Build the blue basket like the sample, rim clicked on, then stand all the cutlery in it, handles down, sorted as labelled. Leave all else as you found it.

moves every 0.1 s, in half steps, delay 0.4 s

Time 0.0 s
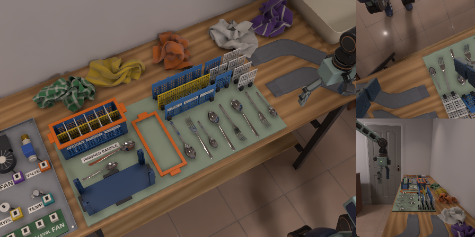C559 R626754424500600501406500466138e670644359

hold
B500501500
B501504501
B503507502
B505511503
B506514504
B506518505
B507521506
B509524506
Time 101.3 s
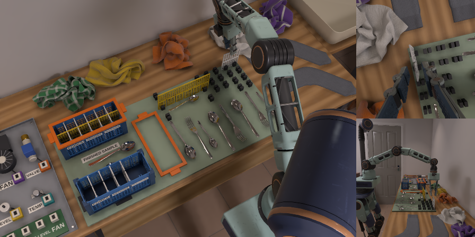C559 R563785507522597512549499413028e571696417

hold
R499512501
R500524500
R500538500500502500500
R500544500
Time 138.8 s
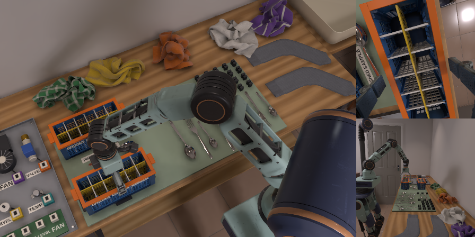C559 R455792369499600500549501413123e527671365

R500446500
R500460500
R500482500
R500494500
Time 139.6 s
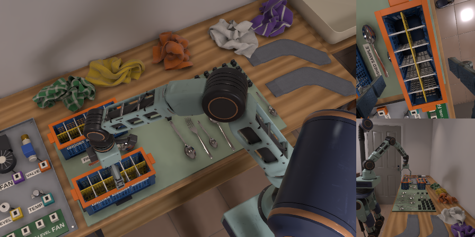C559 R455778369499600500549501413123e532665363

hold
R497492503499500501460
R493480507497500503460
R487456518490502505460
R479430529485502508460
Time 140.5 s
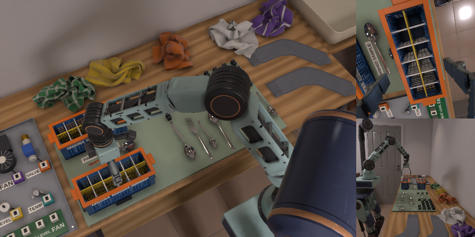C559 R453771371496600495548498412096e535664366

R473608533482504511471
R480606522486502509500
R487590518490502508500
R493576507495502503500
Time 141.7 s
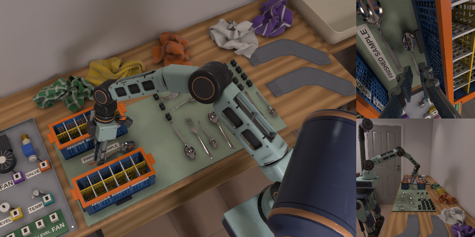C559 R440800388480591464546476415016e528694393

R505544488
R505548488
R505540491
R504526496
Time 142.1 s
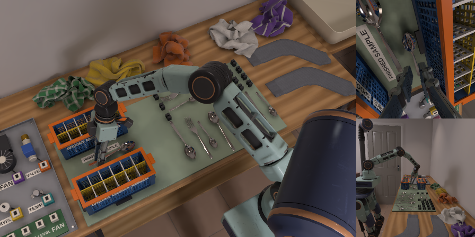C559 R440803388480591464546476415016e527695393

R501512499
hold
hold
hold
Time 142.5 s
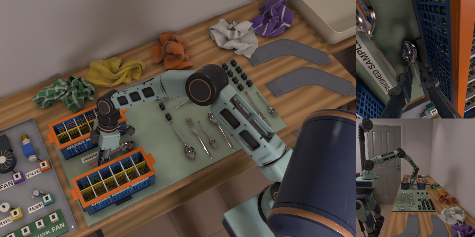C559 R441811385480591464546476415016e526699394

R500500500503500500484
hold
R501500499500500500500
hold
R500500500
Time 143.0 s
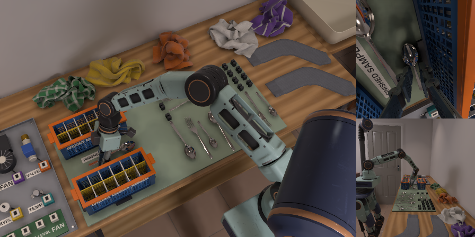C559 R441812385480591464546476414016e526699394

hold
R499492501
R496476504
R495454509
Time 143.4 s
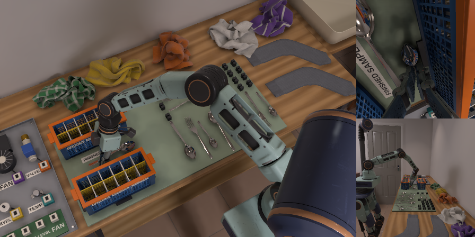C559 R441812385480591465546477414005e526699394

R494436513501500499500
R499416510508494497500
R508402500518484495500
R518390492526476491500
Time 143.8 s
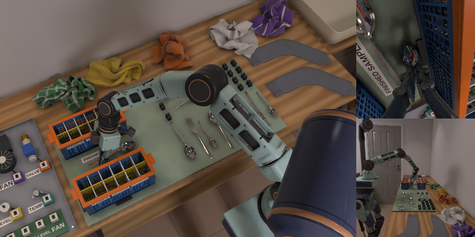C559 R441809386480591465546477414004e527696393

R523380486532472488500
R527374484538468488500
R529376483540466488500
R533380481546462485500
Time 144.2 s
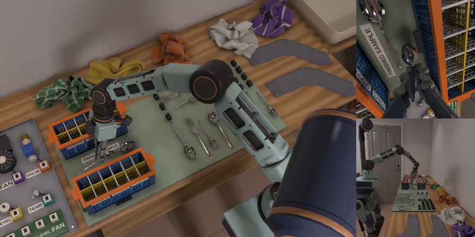C559 R442790387484595472552484416004e529683385

R537384480553456483500
R540406479557452481500
R541428478560450481500
R541458478560450481500
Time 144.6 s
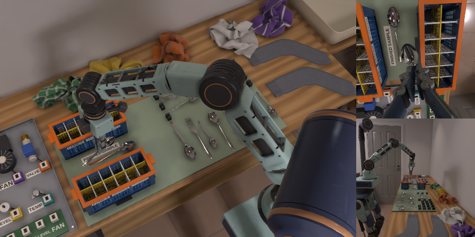C559 R448763384496600498570501429004e534666367

R540486477558452480500
R538520478558452480500
R540550477560450481500
R538572478556452483500
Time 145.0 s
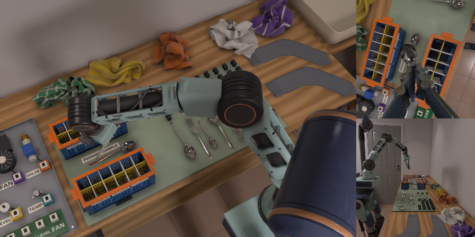C559 R457744379502592540591515462004e541655350

R534582480549458485500
R521576492539468487500
R503560511525480493500
R494542522511490497500
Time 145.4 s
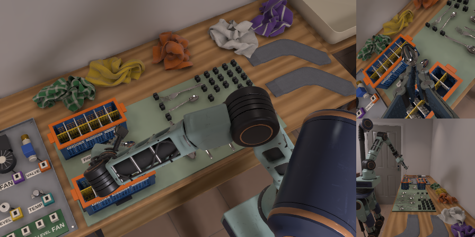C559 R465750374491565575599509504004e539655339

R491522522
R494510513
R497504506
hold
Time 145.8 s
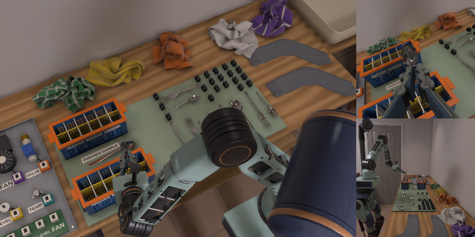C559 R468765373479545586597498525004e528662335

hold
R501516499
R500536497
R500558497
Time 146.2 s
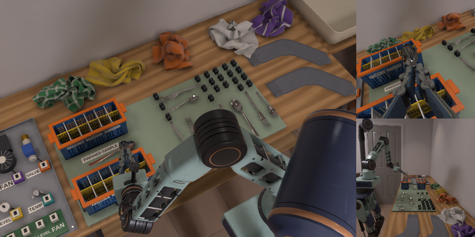C559 R467768376478545586597498526004e527663336

R498570496
R498566496
R498554496
R501538499
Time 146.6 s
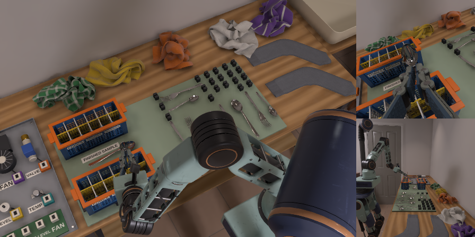C559 R467773376478545586597498526004e522668335

R501524499
hold
R500502500
hold
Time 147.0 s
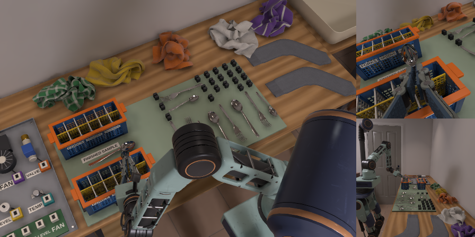C559 R467786375478545586597498526004e515676334

hold
R500500500500500500510
hold
hold
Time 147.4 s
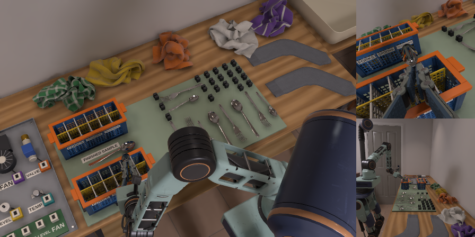C559 R467788375478546586597498526004e514677334

hold
R500498497
R503492484
R507482471
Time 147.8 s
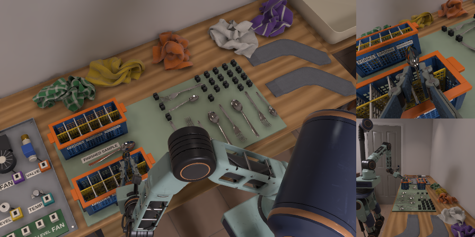C559 R467788375478546586597498526016e514677334

R510468456496504502500
R509452454488510505500
R498434487470524513500
R486424531454538521500
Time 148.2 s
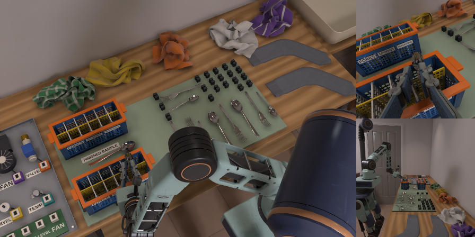C559 R468786372478546586597498526016e515676332

R479432556443544524500
R473446560439546526500
R473468557439546529500
R473492560439548529500
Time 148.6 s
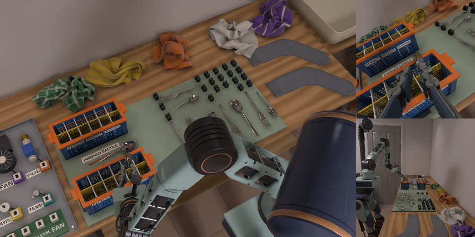C559 R468773369487561578599511509016e527663338

R473516560438548527500
R473538560439546526500
R472564558441546527500e507540609
R473584557441546527500
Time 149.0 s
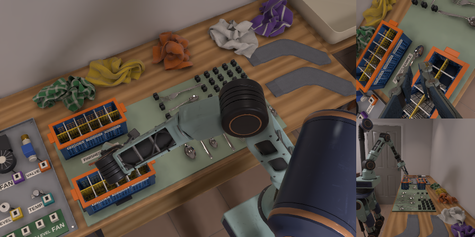C559 R462766382493588546591525466016e540656353

R477594552446542524500
R481596545453538522500
R486586531464528516500
R492570517477516511500
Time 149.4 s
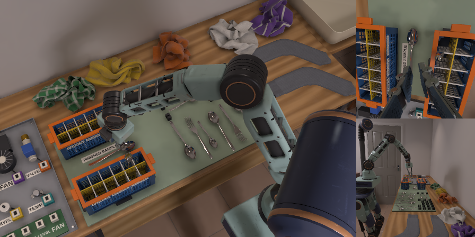C559 R456777395483598507568516428016e542664376

R497550506489508506500
R500532500
R501516496
hold
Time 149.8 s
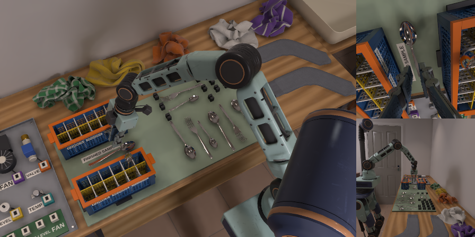C559 R453795403471594485549502413016e543679395

hold
hold
R500516500
R501532501
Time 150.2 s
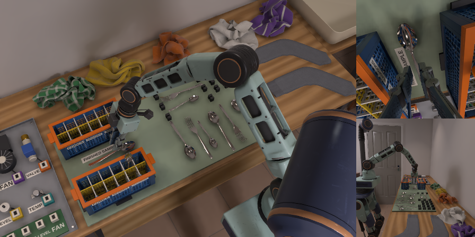C559 R453799403469594484548501412016e543682397

R501546501499498499500
R501552501
R501542501
R500526500
hold
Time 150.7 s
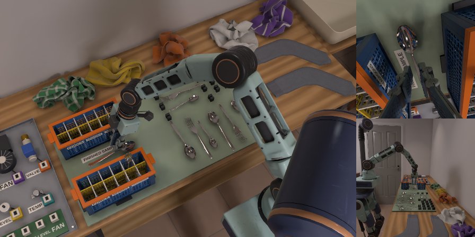C559 R453804403469594484548501412016e541686399

R500502500
hold
hold
R500500500500500500484
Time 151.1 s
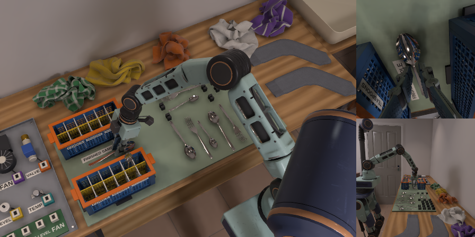C559 R453812403470594483549500413016e539690400

hold
hold
hold
hold
hold
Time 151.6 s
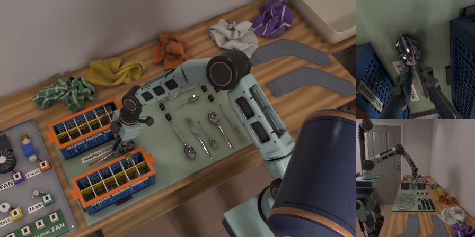C559 R453812403470594483549500413012e540690400

R500498500
R500484500
R500464500
R500440500503498500500
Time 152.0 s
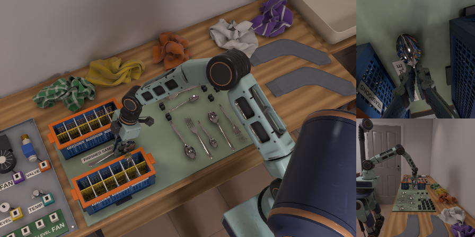C559 R453812403470594483549500413006e540690400

R500422494505494497500
R502406483517484493500
R501394472529474491500
R501384460540466488500
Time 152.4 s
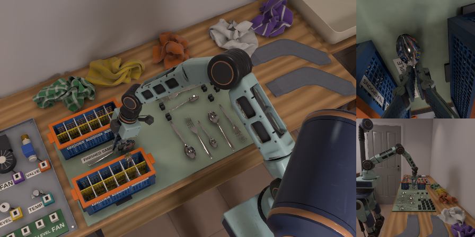C559 R453807403470594484549501413005e542685398

R502380456547462486500
R502386453554456484500
R501390448559450483500
R501406445560450481500
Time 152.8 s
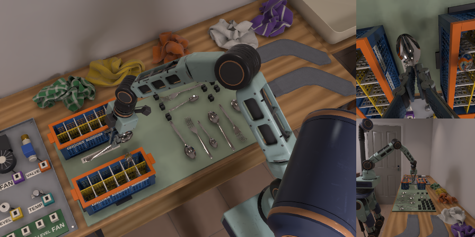C559 R453785399476597495561512422005e543668382

R500422446560450481500
R499446448560448481500
R498464445561448482500
R498488445561448482500
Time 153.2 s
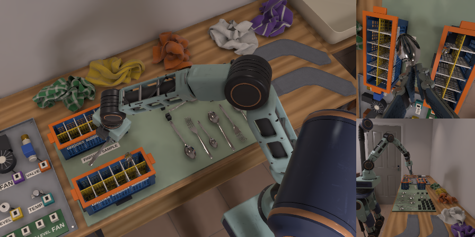C559 R454761388483594528585529456005e544655359

R498506445559450483500
R499522450554452484500
R498530458547458486500
R490534481536468490500
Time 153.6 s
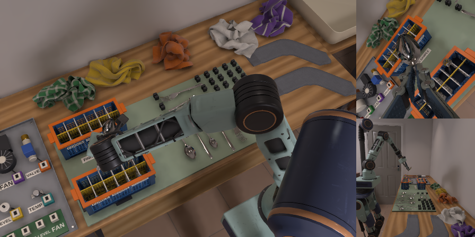C559 R453750376477576561596526504005e544653345

R483534504522480493500e460528499
R485526516508492497500
R491516519
hold
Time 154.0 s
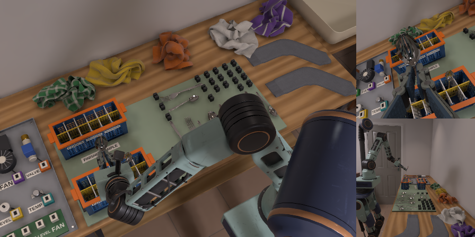C559 R453755366461553576590506543005e535657338

hold
hold
R499500501
hold
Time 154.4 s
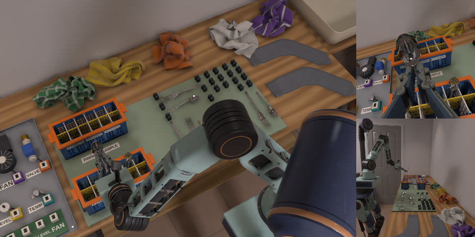C559 R450760369458548577588500548005e532660339

hold
R501514499
R501534499
R499556499
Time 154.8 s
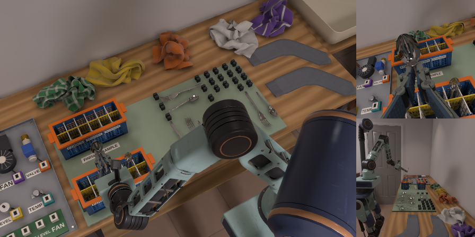C559 R450760369458548577588501548005e532660339

R499572499
R500578497
R500576497500498500500
R501566499
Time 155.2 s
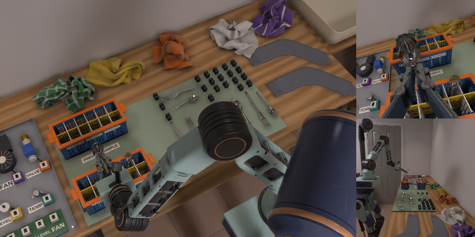C559 R450767369458548577588501548005e527664339

R501552499
R500536497
R500522500
hold
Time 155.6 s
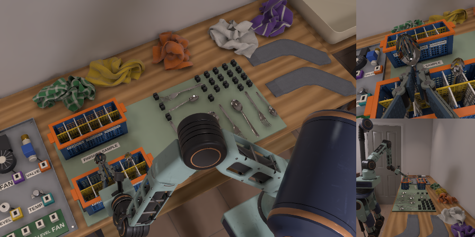C559 R450783368458548577588500548005e517674338

R500502500
hold
hold
R500502500500500500510
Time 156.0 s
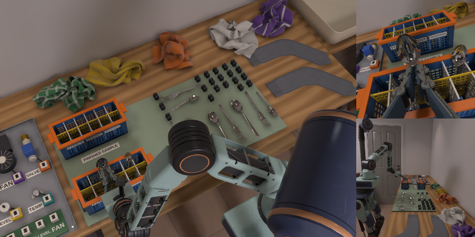C559 R449788368457548577588501548005e514677338

hold
hold
hold
R505494494
R512486481
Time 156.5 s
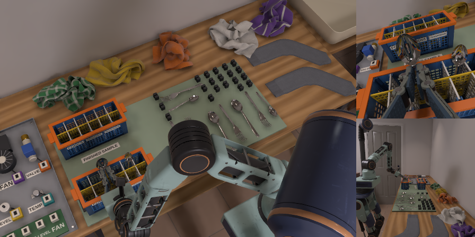C559 R449788368457548577588501548008e514678338

R524476468499504501500
R539466457496510502500
R558468480489526501500
R577478528478548504500
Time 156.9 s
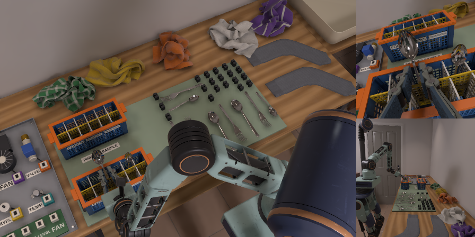C559 R450788367457548577588501548016e515676337

R588488563471566509500
R593492573468574509500
R591496566468576512500
R585498558470578516500e540474560
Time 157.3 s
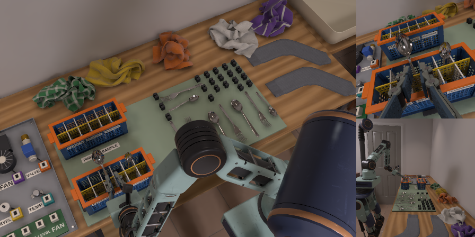C559 R460781362467553579593505536016e521669337

R578502548471578520500
R572504540474578523500
R564508533477576525500
R558510531480576528500
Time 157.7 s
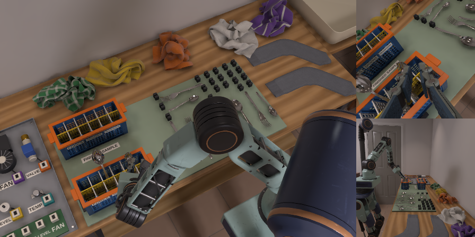C559 R480780376503570572597515481016e530662349

R553512531483576528500
R544514529485574529500
R536516529489574530500
R533518532492576533500
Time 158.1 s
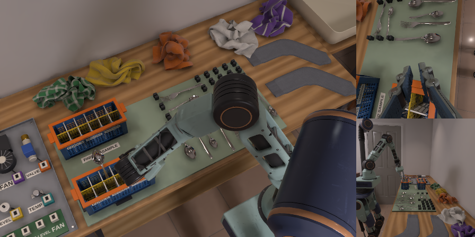C559 R495781385524584548566522428016e540658358

R530520535495574533500
R528522541496574534500
R524522545499572534500
R523524550500574533500
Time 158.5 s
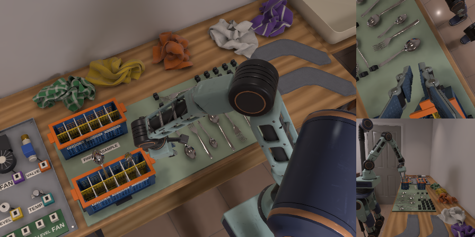C559 R505784391524594524511522403016e548655363

R523524550502572531500
R520522547503566530500
R516524542504554525500
R512528532502542518500
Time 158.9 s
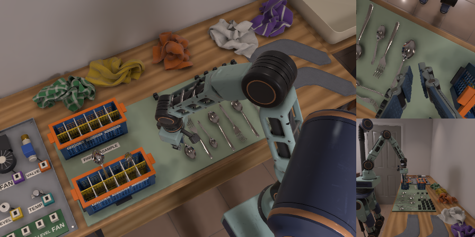C559 R511789401508599513452515413016e555653367

R507530519502526510500
R502526507502510504500
R501518499
hold
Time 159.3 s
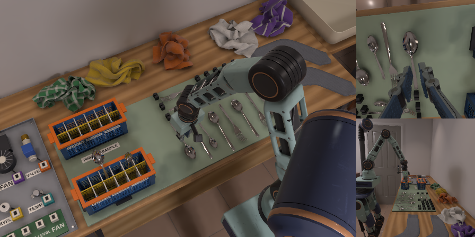C559 R515795410494599514417502445016e557654370

hold
hold
R499514501
R499532501
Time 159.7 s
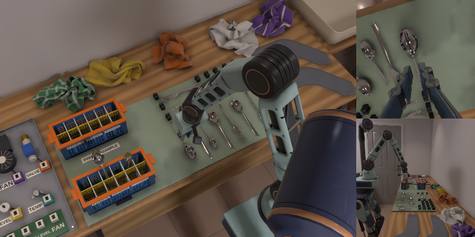C559 R515800412491599515413500451016e555656372

R499546501
R499550501501500501500
R500540503
R500526500
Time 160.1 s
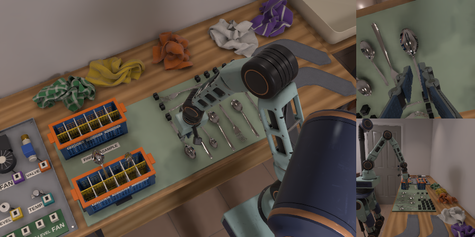C559 R515802412492599515413500451016e552657374

R500512500
hold
hold
hold
